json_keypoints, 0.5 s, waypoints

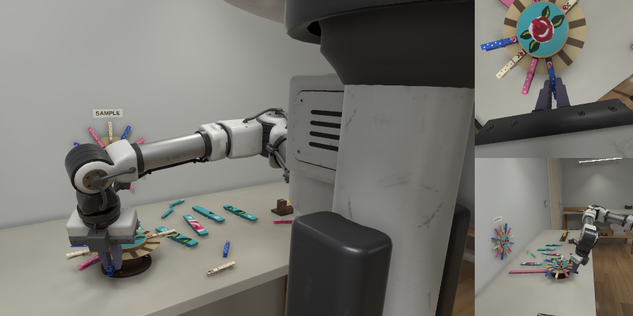R 661 155 62, 31 -18 -93, -49 -87 0, 10. Base. Camera 33 285 398, 81 -54 -20, -55 -83 2
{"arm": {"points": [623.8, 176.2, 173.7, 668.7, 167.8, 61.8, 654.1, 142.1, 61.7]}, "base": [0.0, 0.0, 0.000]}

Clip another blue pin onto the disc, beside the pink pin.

{"arm": {"points": [624.9, 174.8, 173.3, 673.5, 171.2, 61.7, 653.5, 136.2, 61.5]}, "base": [0.1, 0.2, 0.000]}
